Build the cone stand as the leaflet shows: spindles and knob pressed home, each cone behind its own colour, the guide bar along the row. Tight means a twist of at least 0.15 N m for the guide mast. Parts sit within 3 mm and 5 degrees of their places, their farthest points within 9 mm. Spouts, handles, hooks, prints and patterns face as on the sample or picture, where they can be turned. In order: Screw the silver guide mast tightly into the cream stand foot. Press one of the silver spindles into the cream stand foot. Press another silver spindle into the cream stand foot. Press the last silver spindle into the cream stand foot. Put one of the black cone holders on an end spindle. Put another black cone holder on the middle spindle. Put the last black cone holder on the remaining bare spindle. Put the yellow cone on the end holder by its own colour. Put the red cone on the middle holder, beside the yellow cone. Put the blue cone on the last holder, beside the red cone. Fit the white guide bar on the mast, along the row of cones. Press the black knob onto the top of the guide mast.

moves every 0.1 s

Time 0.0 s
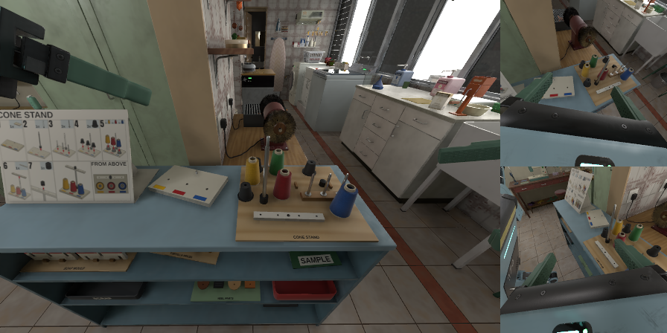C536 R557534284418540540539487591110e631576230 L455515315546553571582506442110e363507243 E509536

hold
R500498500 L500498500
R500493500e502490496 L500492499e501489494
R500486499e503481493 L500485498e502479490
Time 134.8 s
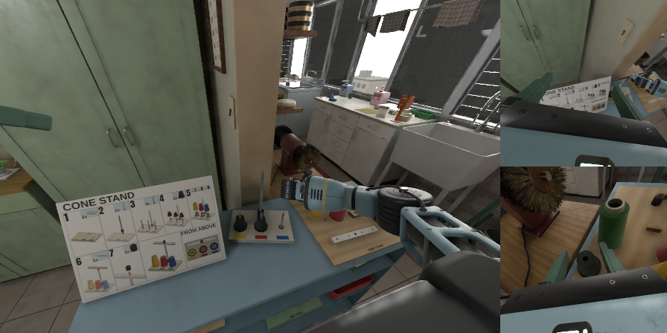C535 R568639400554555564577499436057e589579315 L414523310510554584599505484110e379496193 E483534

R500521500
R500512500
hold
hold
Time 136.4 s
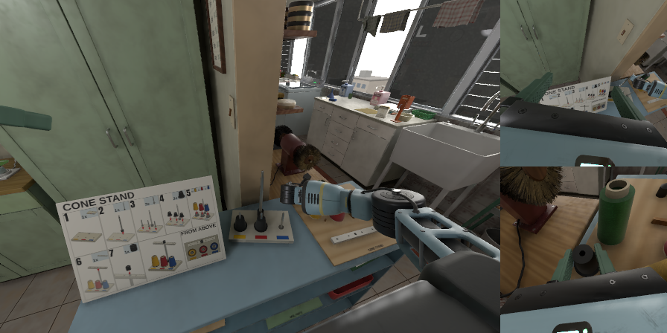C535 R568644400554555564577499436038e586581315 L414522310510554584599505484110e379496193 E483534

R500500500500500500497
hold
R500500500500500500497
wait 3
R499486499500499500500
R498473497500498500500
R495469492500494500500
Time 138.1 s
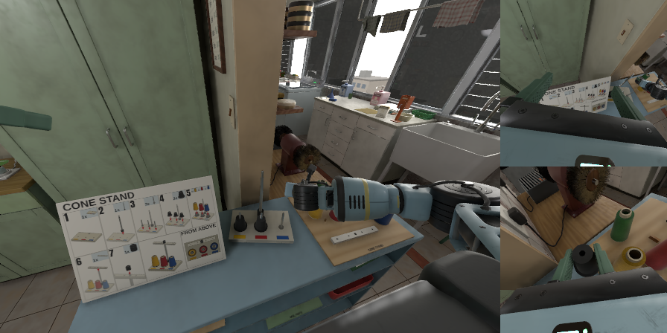C535 R550618380518555581598499479037e609568307 L414522310510554584599505484110e379496193 E483534

R476485473500483500500e513489493
R476486472500483500500
R476487472500482500500
R477491473499483500500
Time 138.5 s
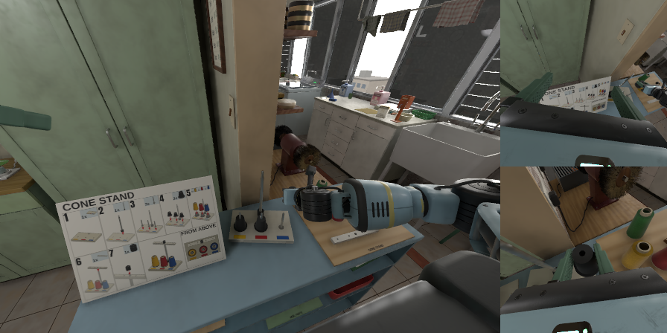C535 R539612368496556583600499506037e615564304 L414522310510554584599505484110e379496193 E483534

R479495475499484500500
R483501480500488500500
R488508487500492500500
R493516493500495500500
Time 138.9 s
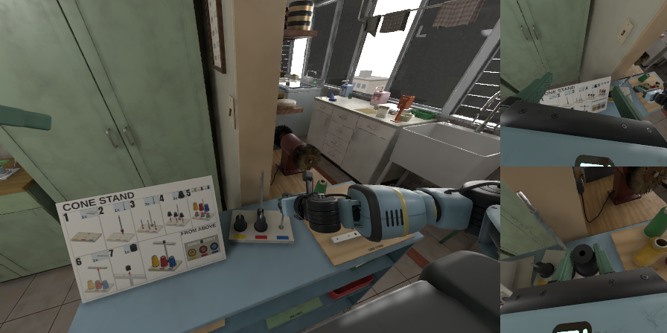C535 R532612359480556580597499524037e616564302 L414522310510554584599505484110e379496193 E483534

R497520496500497500500
R500514498
R500504500
hold
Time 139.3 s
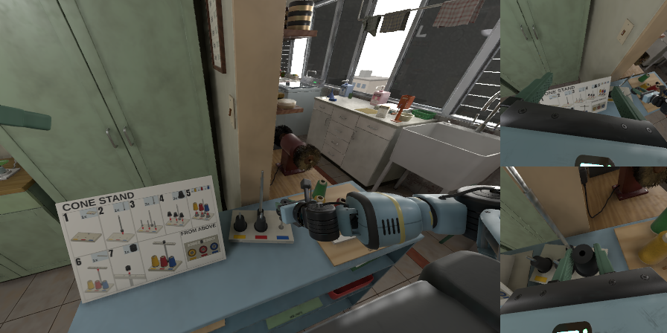C535 R531618358478556580596499527037e616566301 L414522310510554584599505484110e379496192 E483534

hold
R500504499
R500507499
R500508499
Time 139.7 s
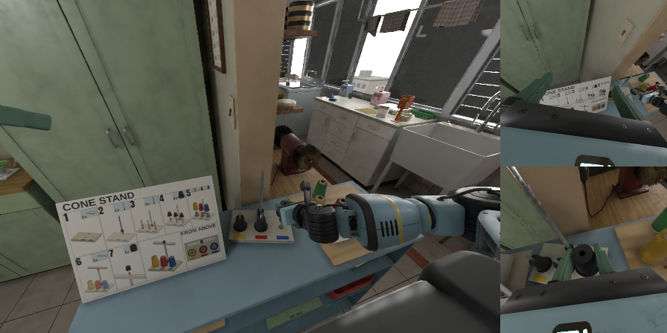C535 R531620358478556580596499527037e616567302 L414522310510554584599505484110e379496193 E483534

R500509500
R500515500
R500520500
R500523500
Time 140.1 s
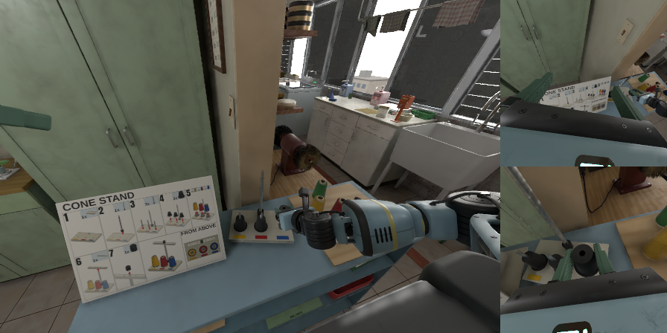C535 R531627358478556580596499527037e615570302 L414522310510554584599505484110e379496193 E483534

R500525500
R500526499e494509502
R500525500
R500521501
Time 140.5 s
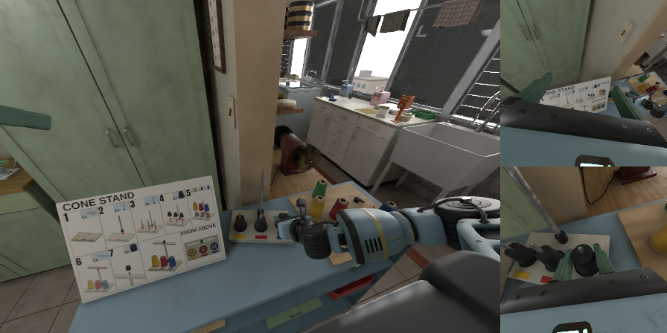C535 R531638358478556580596499527037e612575302 L414522310510554584599505484110e379496193 E483534

R500515500
R500508500
hold
R500502500
hold
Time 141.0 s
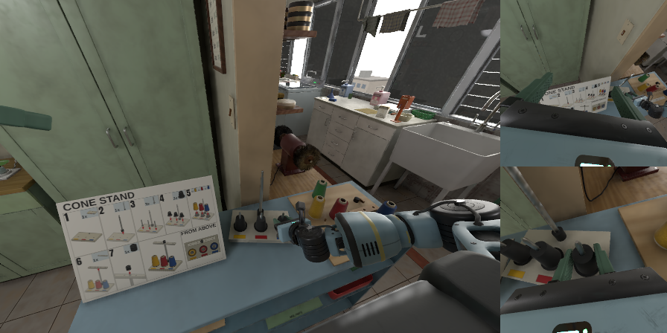C535 R531640358478556580596499527037e611577303 L414522310510553584599505484110e379496193 E483534

R500502500499500500517
hold
hold
hold
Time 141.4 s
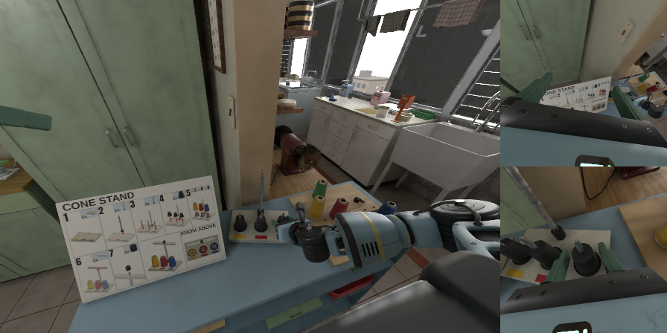C535 R531641358478556580596499527054e611577302 L414522310510554584599505484110e379496193 E483534

hold
hold
hold
R500486500
R500472501500500500514
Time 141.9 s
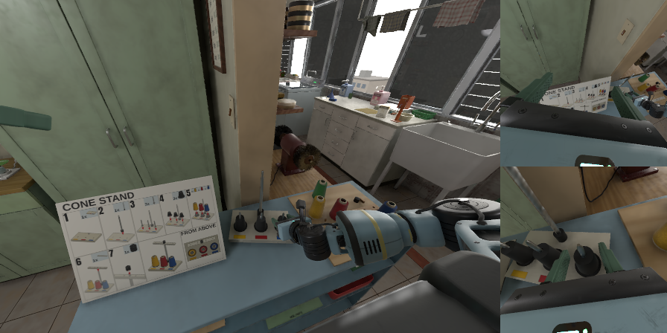C535 R531639357478556580596499527054e612576302 L414522310510554584599505484110e379496192 E483534

R503468503500501500500
R507471505500503500500
R515474510500505500500
R522478514500507500500
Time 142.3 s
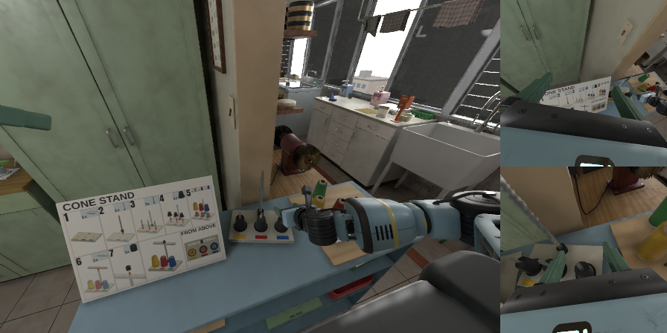C535 R536624361483556581598499522068e616569301 L414522310510554584599505484110e379496193 E483534

R532483518500510500500
R539486520499512500500
R544490520499512500500
R545495520499512500500e513489488
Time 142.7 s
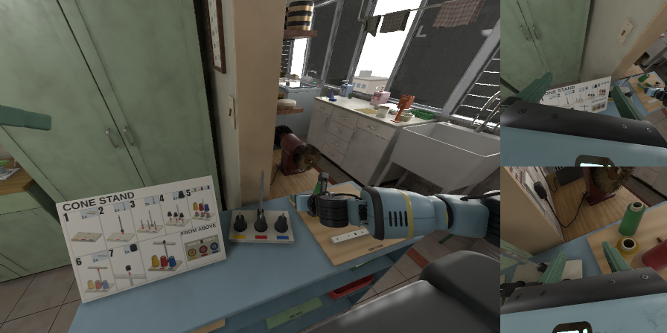C535 R553619369497557582600500504068e622565296 L414522310510554584599505484110e379496193 E483534

R546500519499512500500e510491490
R545503518500512499500
R538506514499511499500
R528506511499508500500
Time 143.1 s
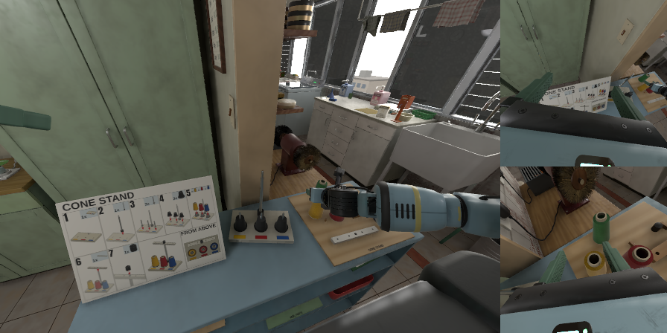C535 R571620376511558581599499487068e626562292 L414522310510554584599505484110e379496192 E483534

R515504506500504500500
hold
hold
hold
hold
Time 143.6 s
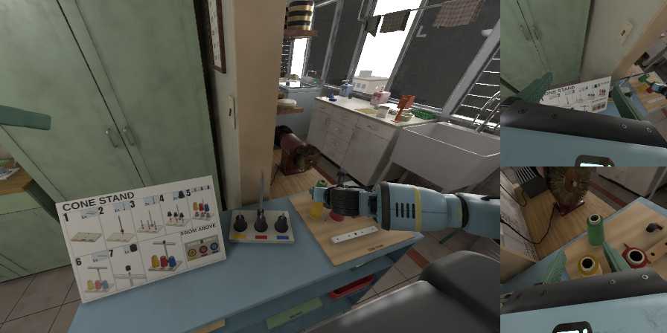C535 R574621377513558580599499485068e626562291 L414522310510554584599505484110e379496192 E483534

R500511500
R500522499
R500526499
R501524500
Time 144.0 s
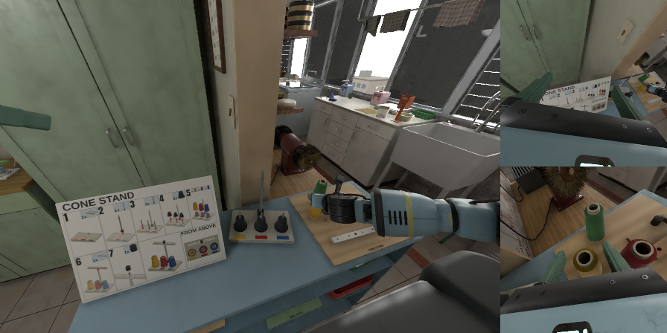C535 R574630376512558580599499486068e625565292 L414522310510554584599505484110e379496192 E483534

R500521500
R500518500
R500511499
hold
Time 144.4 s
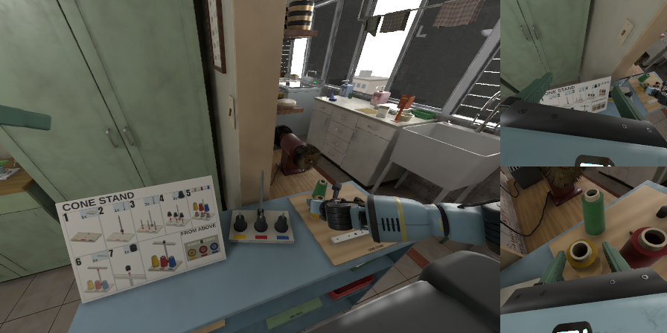C535 R574636376513558581599499486068e623568294 L414522310510554584599505484110e379496192 E483534

hold
R500500500499500500497
hold
hold
R500499500501500500497
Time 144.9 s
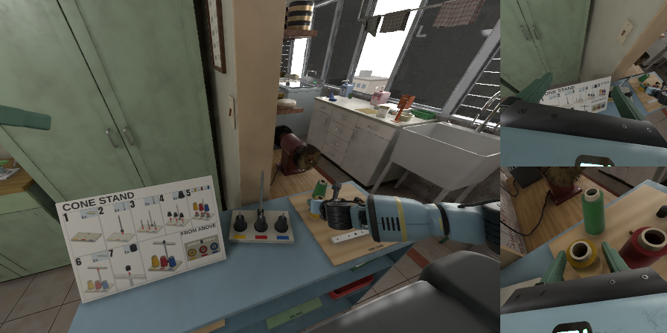C535 R574636376512559580599499486065e623568294 L414522310510554584599505484110e379496192 E483534

hold
R500500500500500500497
hold
R500500500500500500497
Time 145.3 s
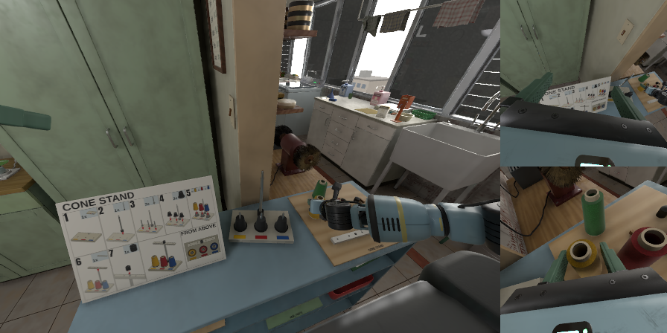C535 R574636376512558580599499486059e623568294 L414522310510554584599505484110e379496192 E483534

R500500500
R500500500500500500497
hold
R500500500500500500497
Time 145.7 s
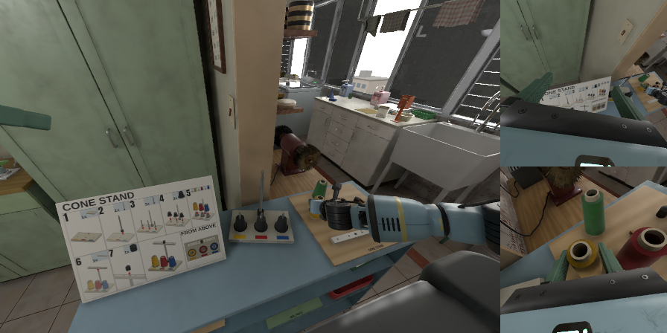C535 R574636376512558580599499486053e623568294 L414522310510554584599505484110e379496192 E483534

hold
R500500500500500500497
hold
R500500500500500500497
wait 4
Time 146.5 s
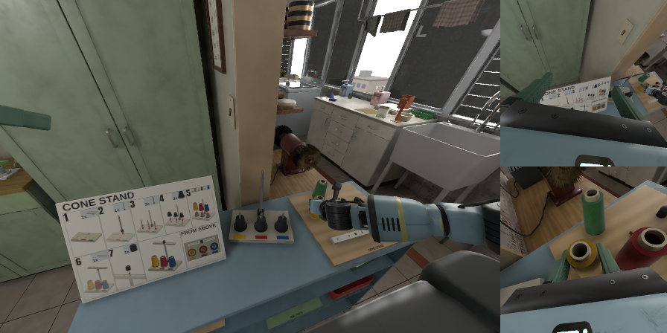C535 R574636376512558580599499486048e623568294 L414522310510554584599505484110e379496192 E483534

R499486500
R498472499
R493465497500498500500
R487467494500496500500
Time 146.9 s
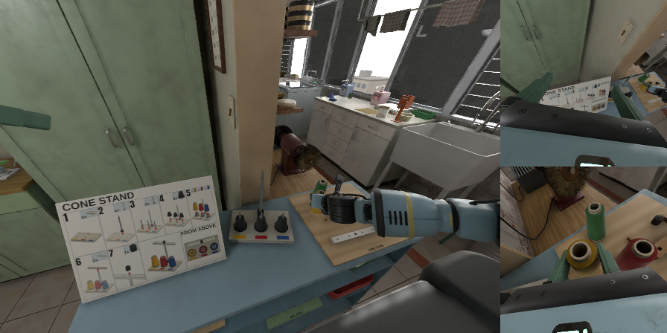C535 R573628376512558580599499486048e625564292 L414522310510554584599505484110e379496192 E483534

R477469490500494500500
R470472485500493500500e499491503
R462473482500491500500e496492507
R457475481500489500500e492495510
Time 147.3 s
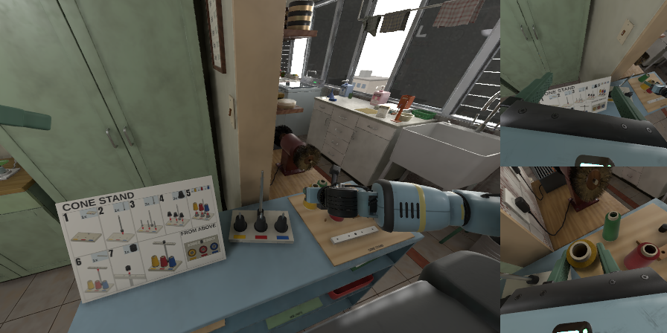C535 R559613370502558581600499498048e625561293 L414522310510554584599505484110e379496192 E483534

R454479481500489500500e489498513
R452480483500489501500e485498517
R450484485500488500500
R448487487500487500500
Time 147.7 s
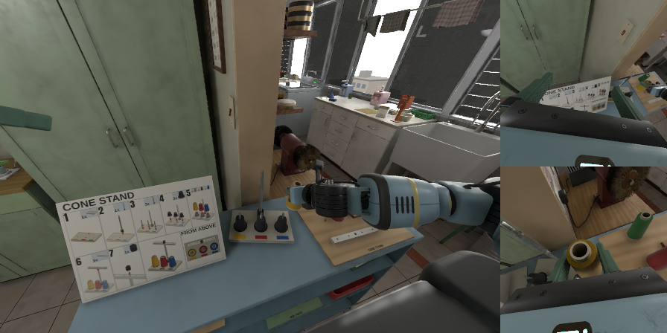C535 R538605363488559580599499515048e618560301 L414523310510554584599505484110e379496193 E483534

R446488490500487500500
R446493492500488500500
R446496494500488500500
R446499496500487500500e466500521
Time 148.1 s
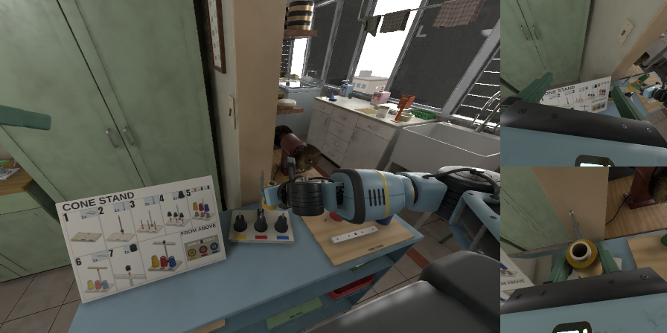C535 R517602360475559577595499531048e605561311 L414522310510554584599505484110e379496192 E483534

R447501498500487501500e466500519
R450504499500489501500e466503516
R461508500500491500500
R472509500501493500500
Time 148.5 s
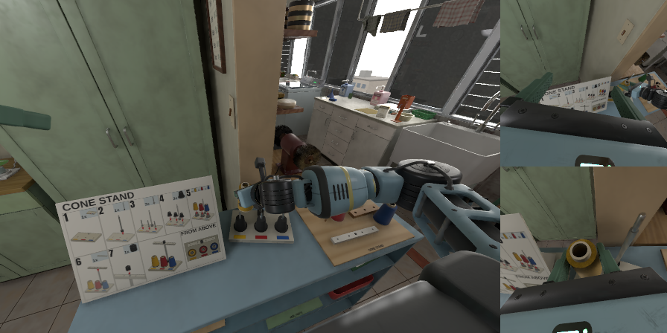C535 R495603359462559571588499548048e591562318 L414522310510554584599505484110e379496192 E483534

R485516500500496500500
R493518500
R498511500
hold
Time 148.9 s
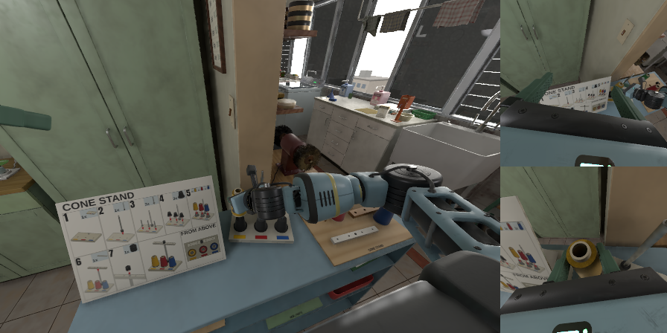C535 R488610360458559569585499552048e587566319 L414522310510554584599505484110e379496192 E483534

R500499500
hold
R500501500
R501505499
R502510498501499501500
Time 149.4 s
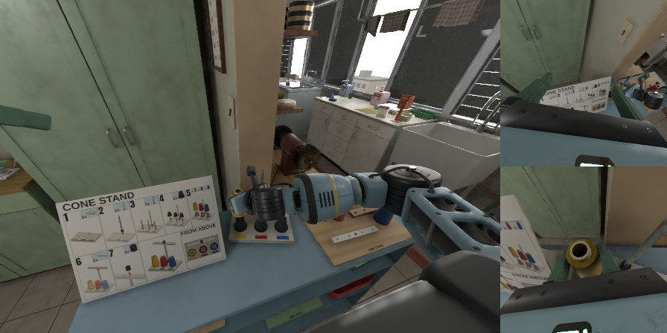C535 R489611360458559569585499552048e587566319 L414522310510554584599505484110e379496192 E483534

R502517499
R501522500
R499524500
R499525500
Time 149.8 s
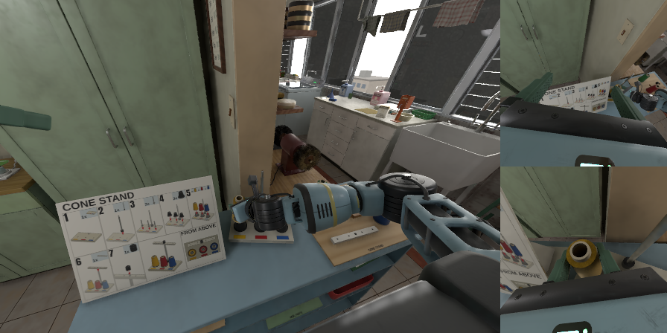C535 R489620359457558570585499553048e587572318 L414522310510554584599505484110e379496192 E483534

R500525500
R500523500
R500519500500501500500
R500514500
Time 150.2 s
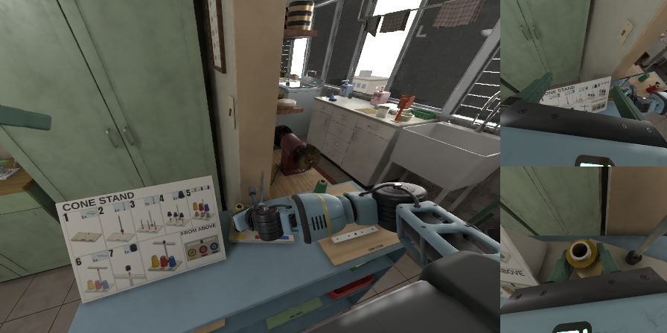C535 R489630359458558570585499552048e586577317 L414522310510554584599505484110e379496192 E483534

R500507500
hold
hold
R501501499
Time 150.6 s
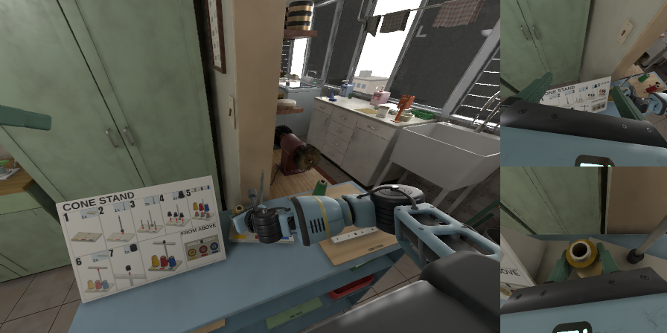C535 R489631360458557570585499552048e586578317 L414522310510554584599505484110e379496193 E483534

R501501499500500500516
R501501500
hold
hold
hold
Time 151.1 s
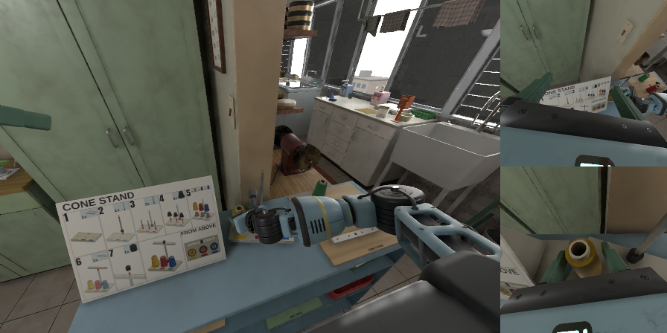C535 R489632359458557570585499552064e586578316 L414522310510554584599505484110e379496193 E483534

hold
R500485500
R500470500500500500504
R503467500500501500500
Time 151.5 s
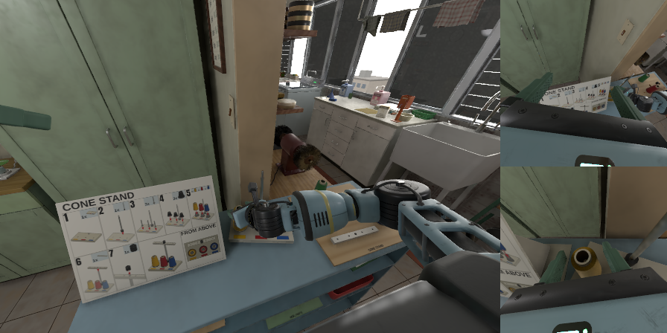C535 R489623359458557570585499552068e587575317 L414522310510553584599505484110e379496192 E483534

R507472499500502500500
R515478499500503500500e512484500
R525484499500505500500
R538489500500509500500
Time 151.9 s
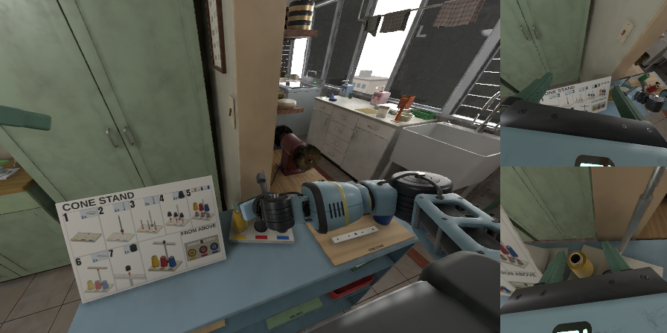C535 R496615359461557572588499548068e593569317 L414522310510554584599505484110e379496192 E483534

R547492502500511500500
R552496504499511500500
R553499506499512500500
R553501507500512500500
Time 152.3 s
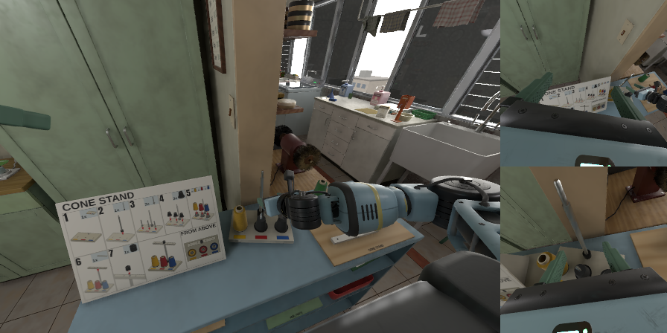C535 R521613360476558578596500530068e607566309 L414522310510553584599505484110e379496192 E483534

R553501508500512500500
R553502509500512499500
R552503510500512499500
R552504510500512500500
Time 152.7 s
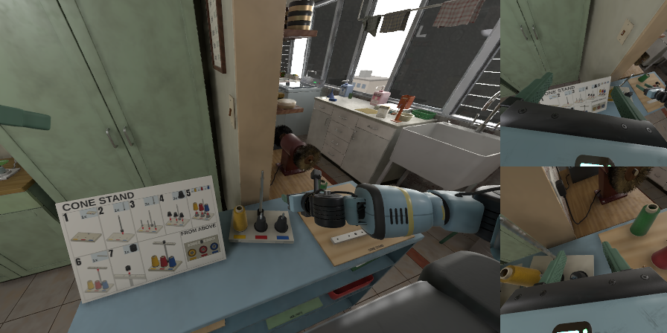C535 R544613364491558581599499512068e619564299 L414522310510553584599505484110e379496192 E483534

R553504510500512500500e521491478
R553505510500512500500e519490479
R552505510500512500500
R552507510500512500500
